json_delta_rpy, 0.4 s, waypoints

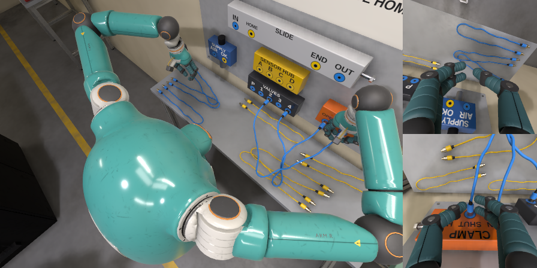R 511 -298 999, 16 0 -99, -8 100 -1, 13, tips 0 -14 144, 12 16 146, -12 16 146. L 363 294 1013, 12 -1 -99, -23 97 -3, 11, tips 0 14 143, 12 -15 145, -12 -14 145. Base. Camera 12 -297 1675, 25 44 -86, 73 -67 -13

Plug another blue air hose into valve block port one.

{"right": {"position": {"x": -130.1, "y": -22.7, "z": 47.2}, "rotation": {"roll": 0.6, "pitch": 2.1, "yaw": -2.6}, "grip": 0.18, "thumb": {"thumb_x": 0.0, "thumb_y": -6.7, "thumb_z": 0.9}, "index": {"index_x": 0.0, "index_y": 3.9, "index_z": 0.1}, "middle": {"middle_x": 0.0, "middle_y": 3.9, "middle_z": 0.1}}, "left": {"position": {"x": 38.1, "y": -56.1, "z": -65.9}, "rotation": {"roll": -4.4, "pitch": 1.0, "yaw": 25.2}, "grip": 0.17, "thumb": {"thumb_x": 0.0, "thumb_y": 6.1, "thumb_z": 2.5}, "index": {"index_x": 0.0, "index_y": -3.6, "index_z": 1.4}, "middle": {"middle_x": 0.0, "middle_y": -4.5, "middle_z": 1.4}}, "base": {"forward": 0.1, "left": 0.0, "turn_left": 0.0}}
